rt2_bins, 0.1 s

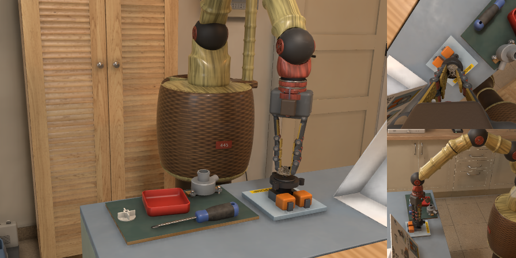R 677 -38 108, -1 1 -100, -65 -76 0, 25. Base. Camera 1519 -568 445, -91 32 -26, 32 95 2

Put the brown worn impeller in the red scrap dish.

0 128 124 134 127 127 128 217 128 128 128
